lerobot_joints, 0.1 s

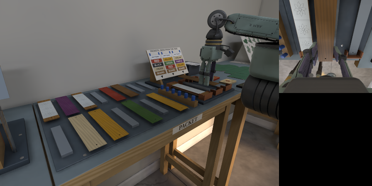R joints 101 102 -67 124 -66 101 -153, 517 -213 59, 0 1 -100, 1 -100 -1, 45. Torso joints 586. Base. Camera 151 440 260, 75 -55 -36, -59 -80 -1
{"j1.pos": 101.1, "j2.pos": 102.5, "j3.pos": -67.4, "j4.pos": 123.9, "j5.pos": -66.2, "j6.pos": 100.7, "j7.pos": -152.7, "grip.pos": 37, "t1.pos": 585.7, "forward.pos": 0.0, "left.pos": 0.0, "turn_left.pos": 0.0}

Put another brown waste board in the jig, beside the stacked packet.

{"j1.pos": 102.2, "j2.pos": 101.4, "j3.pos": -68.9, "j4.pos": 122.8, "j5.pos": -68.6, "j6.pos": 100.9, "j7.pos": -155.5, "grip.pos": 33, "t1.pos": 585.6, "forward.pos": -0.1, "left.pos": 0.2, "turn_left.pos": 0.0}
